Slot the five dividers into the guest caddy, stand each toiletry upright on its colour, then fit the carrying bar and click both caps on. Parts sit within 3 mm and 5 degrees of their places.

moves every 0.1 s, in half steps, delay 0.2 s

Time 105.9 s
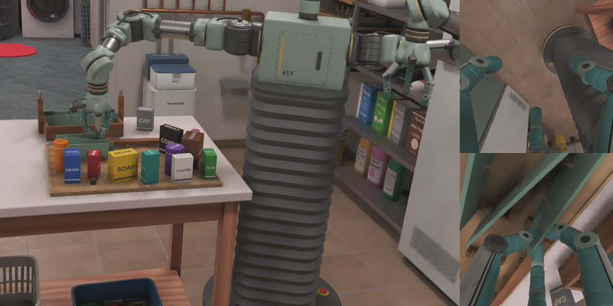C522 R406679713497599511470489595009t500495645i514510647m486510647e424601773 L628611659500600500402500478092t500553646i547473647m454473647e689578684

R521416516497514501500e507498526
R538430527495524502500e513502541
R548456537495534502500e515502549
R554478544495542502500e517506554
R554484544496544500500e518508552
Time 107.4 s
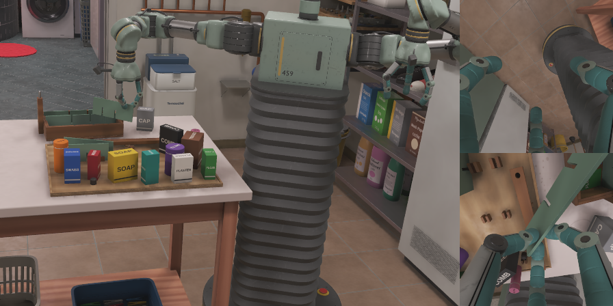C522 R426658736501600503545497589009t500495645i513510647m486510647e436604804 L628611659500600500402500478092t500553646i547473647m454473647e689578684

R474484545502544496500e516504524
R462484546505544496500e514496521
R453486546506542497500e509490514
R446482546506542497500e506486510
R442486546506542497500e501484503
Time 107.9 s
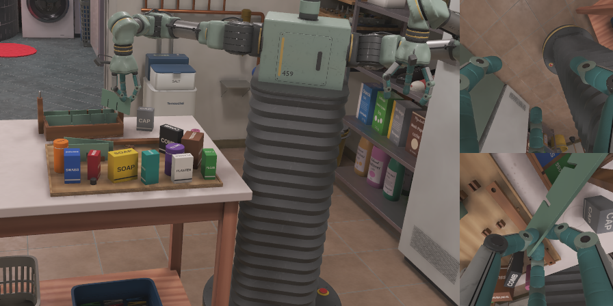C522 R421655745505600503572494569009t500495645i513510647m486510647e440605810 L628611659500600500402500478092t500553646i547473647m454473647e689578684

R444486545506542497500e497488496
R450502539508538497500
R460520533507532499500
R475538521504520500500
R490542511
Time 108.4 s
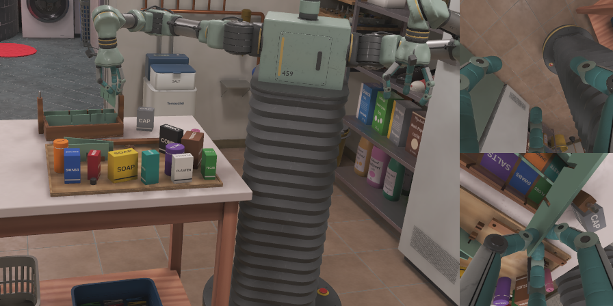C522 R409654755510599506590489543009t500495645i513510647m486510647e441603811 L628611659500600500402500478092t500553646i547473647m454473647e689578684

R499530502
hold
R504500502
R504496502
hold
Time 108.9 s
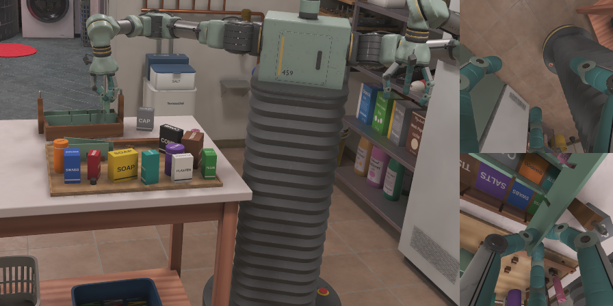C522 R407661756510599506592488537009t500495645i513510647m486510647e441606811 L628611659500600500402500478092t500553646i547473647m454473647e689578684

hold
R501500503501500498500
R499504502503498495500
R497506501504498493500
R496508498502498492500
R498514499
